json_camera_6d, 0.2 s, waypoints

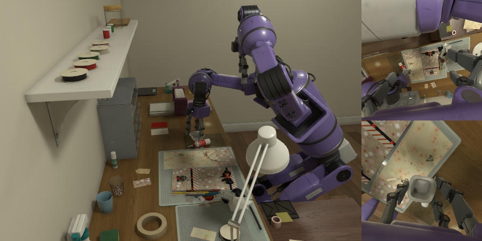R 84 69 1542, -5 91 41, -49 -38 79, 67. L 271 -179 1228, 5 89 45, 8 45 -89, 128. Camera 869, -3 -89 -45
{"right": {"position": [0.084, 0.069, 1.542], "rotation": [-0.870, 0.160, -0.465, -0.490, -0.378, 0.786], "gripper": 0.067}, "left": {"position": [0.271, -0.179, 1.228], "rotation": [0.996, -0.080, 0.048, 0.079, 0.445, -0.892], "gripper": 0.128}}

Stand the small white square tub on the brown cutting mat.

{"right": {"position": [0.088, 0.050, 1.589], "rotation": [-0.887, 0.154, -0.434, -0.459, -0.382, 0.802], "gripper": 0.065}, "left": {"position": [0.271, -0.179, 1.228], "rotation": [0.996, -0.080, 0.049, 0.079, 0.444, -0.893], "gripper": 0.128}}
